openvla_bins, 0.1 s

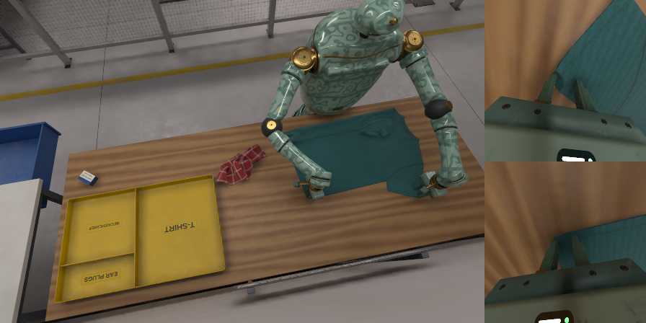R 325 155 1158, 4 43 90, -22 -88 43, 26. L 848 144 1148, 1 43 90, -22 -88 42, 35. Base. Camera 1137, -3 -42 -91

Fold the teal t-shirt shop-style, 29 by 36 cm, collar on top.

127 127 129 128 128 128 53 128 127 128 128 128 128 62 128 128 128
